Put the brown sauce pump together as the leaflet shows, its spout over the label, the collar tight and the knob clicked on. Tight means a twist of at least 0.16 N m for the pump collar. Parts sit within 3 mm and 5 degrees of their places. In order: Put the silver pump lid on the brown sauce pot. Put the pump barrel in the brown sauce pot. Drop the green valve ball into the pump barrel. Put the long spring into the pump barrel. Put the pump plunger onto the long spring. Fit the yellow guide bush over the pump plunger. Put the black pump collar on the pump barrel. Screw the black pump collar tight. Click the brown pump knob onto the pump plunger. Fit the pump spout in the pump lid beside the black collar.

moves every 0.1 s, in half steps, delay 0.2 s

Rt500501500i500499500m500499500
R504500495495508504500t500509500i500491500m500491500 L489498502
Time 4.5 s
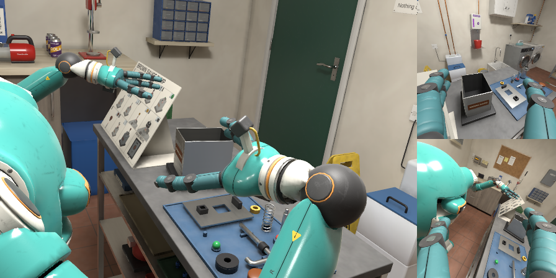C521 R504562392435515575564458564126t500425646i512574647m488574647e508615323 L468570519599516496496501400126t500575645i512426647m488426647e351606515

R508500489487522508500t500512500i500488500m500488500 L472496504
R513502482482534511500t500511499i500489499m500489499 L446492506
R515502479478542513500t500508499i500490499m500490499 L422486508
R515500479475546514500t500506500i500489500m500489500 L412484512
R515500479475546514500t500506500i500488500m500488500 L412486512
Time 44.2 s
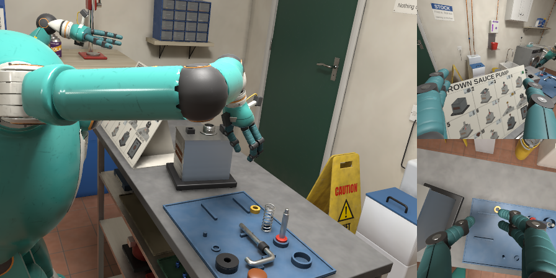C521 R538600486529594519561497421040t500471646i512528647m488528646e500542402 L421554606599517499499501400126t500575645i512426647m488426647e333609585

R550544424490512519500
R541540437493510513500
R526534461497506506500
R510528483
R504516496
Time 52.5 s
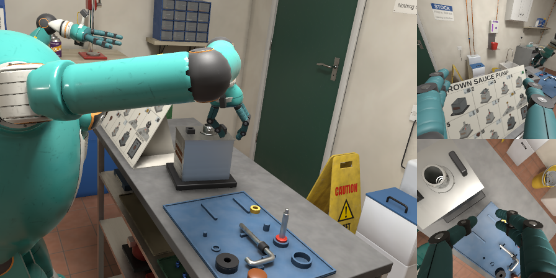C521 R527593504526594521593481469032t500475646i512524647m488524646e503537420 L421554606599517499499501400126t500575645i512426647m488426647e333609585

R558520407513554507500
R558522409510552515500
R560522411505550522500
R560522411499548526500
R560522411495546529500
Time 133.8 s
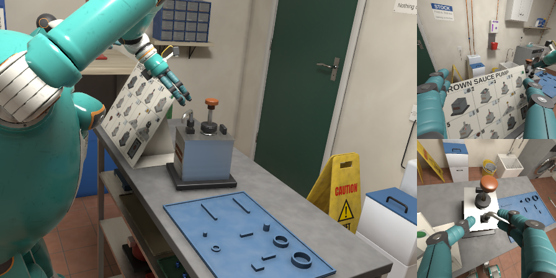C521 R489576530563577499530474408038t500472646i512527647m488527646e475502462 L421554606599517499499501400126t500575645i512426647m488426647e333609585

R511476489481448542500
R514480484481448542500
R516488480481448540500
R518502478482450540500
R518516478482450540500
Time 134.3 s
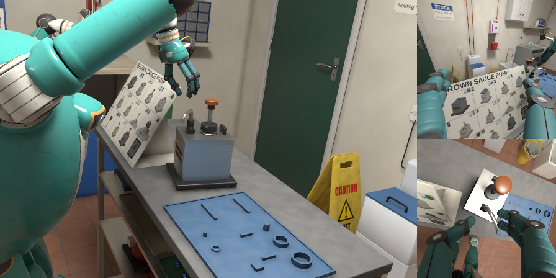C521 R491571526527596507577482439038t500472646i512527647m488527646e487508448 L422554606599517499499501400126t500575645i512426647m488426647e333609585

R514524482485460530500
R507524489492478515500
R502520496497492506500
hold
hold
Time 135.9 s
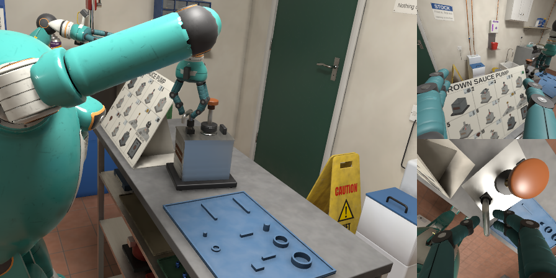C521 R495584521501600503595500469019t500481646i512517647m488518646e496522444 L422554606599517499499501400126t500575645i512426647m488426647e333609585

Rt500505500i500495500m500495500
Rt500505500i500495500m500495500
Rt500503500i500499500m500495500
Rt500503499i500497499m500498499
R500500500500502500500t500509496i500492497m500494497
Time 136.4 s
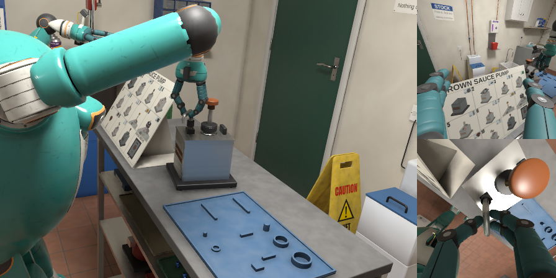C521 R495584521501600503595500469009t500486646i512513647m488512647e496521444 L422554606599517499499501400126t500575645i512426647m488426647e333609585

R496500502500516500500t500515493i500488495m500490495e494488503
R493500505500532500500t500516492i500487494m500488495
R491498505498544500500t500516492
R491498507498552500500i500487495
R491498509498554500500
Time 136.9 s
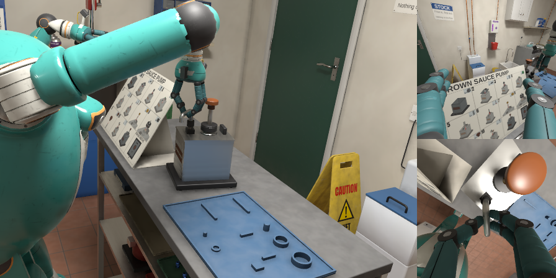C521 R494584521501600503587500450006t500488645i512511646m488512646e494519446 L422554606599517499499501400126t500575645i512426647m488426647e333609585

R491500509500554500500t500515493m500488495
R491500511500552502500
R493498511498554502500
R495498511498552500500
R495500511498548500500e486486516
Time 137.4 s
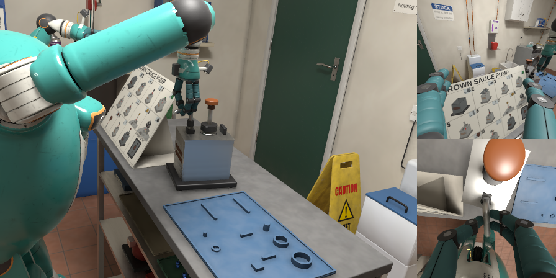C521 R491584524501600501551501414006t500488645i512511647m488512646e492517449 L422554606599517499499501400126t500575645i512426647m488426647e333609585

R499504508500532500500
R502508504500516500500
R502512502
R502512500500502500500
R500508500
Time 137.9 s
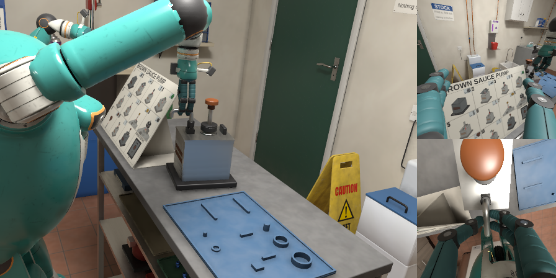C521 R491585526500600500528500404006t500488645i512511647m488512646e490515452 L422554606599517499499501400126t500575645i512426647m488426647e333609585

R498502498
hold
R500502500
hold
hold
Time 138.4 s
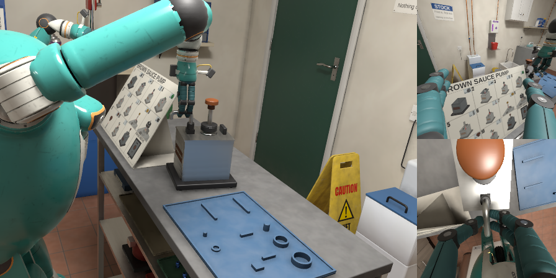C521 R491586526500600500527500404006t500488645i512511647m488512646e490516452 L422554606599517499499501400126t500575645i512426647m488426647e333609585

hold
Rt500508497i500493497m500494498
Rt500499500i500499500m500499500
Rt500499500i500501500m500501500
Rt500498500i500503500m500503500
R500500500t500497500i500504500m500504500
Rt500492500i500509500m500508500
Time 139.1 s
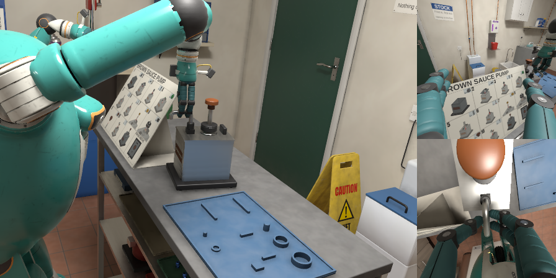C521 R491586526500600500527500404010t500486645i512512647m488513646e490516452 L422554606599517499499501400126t500575645i512426647m488426647e333609585

Rt500489500i500511500m500510500
hold
Rm500505500
hold
R500492500
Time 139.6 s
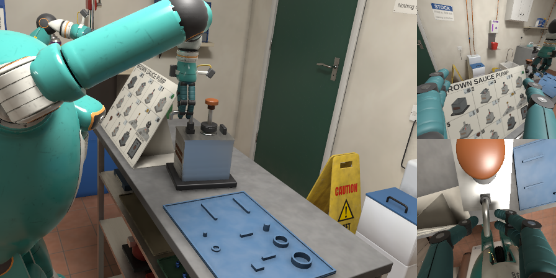C521 R491586526500600500527500404030t500476646i512523647m488523646e490516452 L422554606599517499499501400126t500575645i512426647m488426647e333609585

R500476500
R502454498
R503436494500498498500
R507436473503492494500
R515454442509484487500
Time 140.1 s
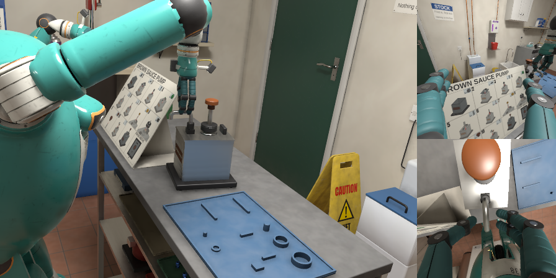C521 R491579525501600500527500404034t500474645i512525647m488525646e489512451 L422554606599517499499501400126t500575645i512426647m488426647e333609585

R525472417510480483500
R527484406510478479500e503478383
R527490406512476479500e496486382
R526492408512476479500
R526496410510478479500
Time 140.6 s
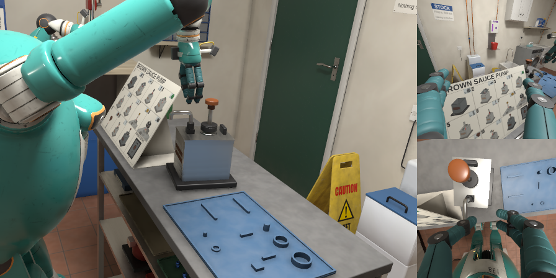C521 R497569507515598509543502410034t500474645i512525647m488525646e489506424 L422554605599516499499501400126t500575645i512426647m488426647e333609585

R523496419508480481500
R519494437507484487500
R512496460505490491500
R506498479502494496500
R501500492500498498500
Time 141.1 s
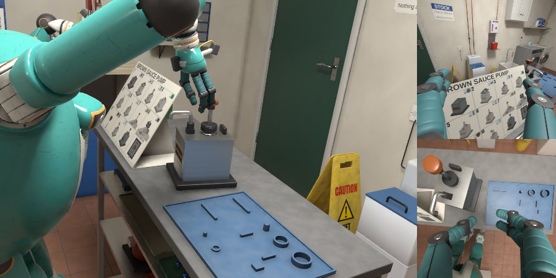C521 R502568487528594521558501419034t500474645i512525647m488525646e486509401 L422554605599517499499501400126t500575645i512426647m488426647e333609585

hold
hold
hold
hold
hold
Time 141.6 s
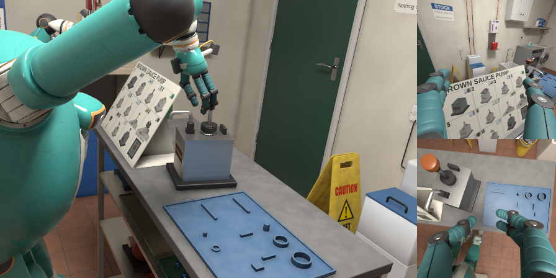C521 R503568485530593523560500420034t500474645i512525647m488525646e485510397 L422554606599517499499501400126t500575645i512426647m488426647e333609585

hold
hold
hold
hold
hold
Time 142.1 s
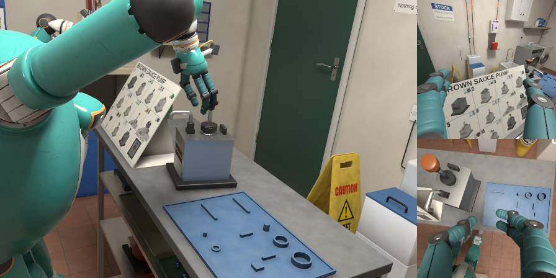C521 R503568485530593523560500420034t500474645i512525647m488525646e485510397 L422554606599517499499501400126t500575645i512426647m488426647e333609585

done
